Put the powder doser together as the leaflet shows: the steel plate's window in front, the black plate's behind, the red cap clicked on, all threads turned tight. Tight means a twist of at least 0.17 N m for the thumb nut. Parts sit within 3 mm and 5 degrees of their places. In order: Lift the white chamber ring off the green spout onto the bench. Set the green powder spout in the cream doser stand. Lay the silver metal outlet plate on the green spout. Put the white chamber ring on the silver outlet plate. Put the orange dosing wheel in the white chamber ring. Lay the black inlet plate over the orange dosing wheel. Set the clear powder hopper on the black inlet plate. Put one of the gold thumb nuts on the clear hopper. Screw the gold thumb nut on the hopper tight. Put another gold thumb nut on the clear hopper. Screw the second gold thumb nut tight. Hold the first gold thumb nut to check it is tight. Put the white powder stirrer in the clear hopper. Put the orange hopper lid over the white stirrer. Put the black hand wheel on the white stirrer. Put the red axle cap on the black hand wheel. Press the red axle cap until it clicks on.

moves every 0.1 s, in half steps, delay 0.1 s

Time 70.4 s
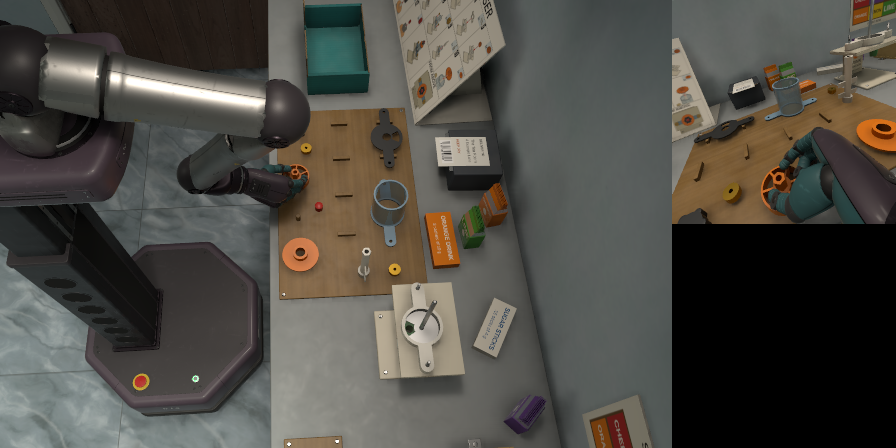C565 R484782411543564563583499445016t515525624i515568626m507543575r490540566l478539560e484679376

Rt500505500i500494500
Rt500504500i500494500
Rt500504500i501494500
Rt500504500i501493500
Rt500502500i501496499
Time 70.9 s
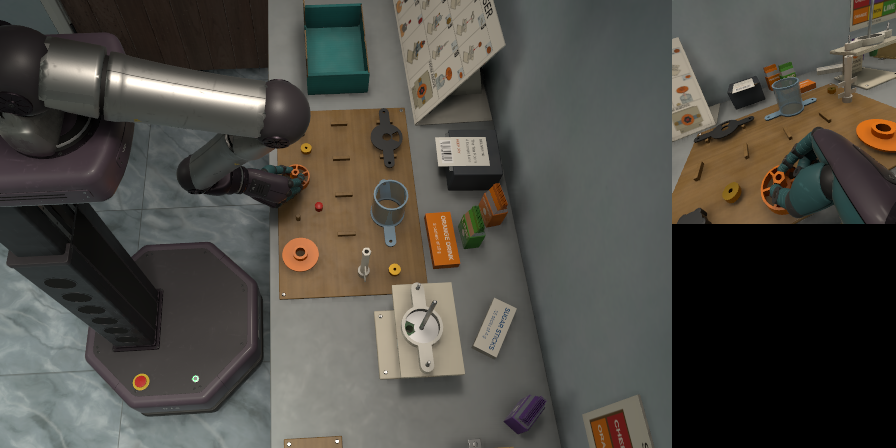C565 R484782411543564563583499445006t515531624i515561626m507543575r490540566l478539560e484679376

Rt500507498i501492497m500500498r500500498l500501499
Rt501513496i502487495m500500497r500500497l501500497
Rt501515495i502486495m500500497
R497496499t501516495i502485495m500500497r500500497l501501497
R497484499m500500497r500500497l501501497
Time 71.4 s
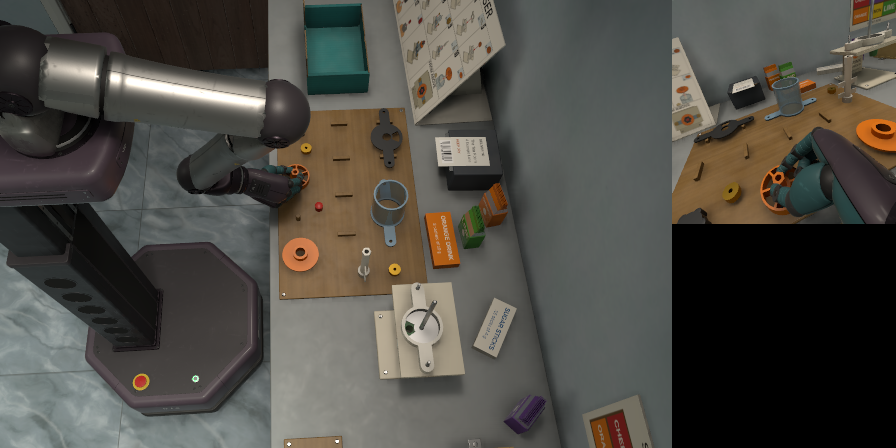C565 R484782411543564563583499445004t515532624i516558626m507544572r490540564l479539557e484679376

R499470498m500500497
R499460498t502515495i503484494m500500497r500500497l500500498
R499458498
R497470499m500500497r500501497l500500498
hold
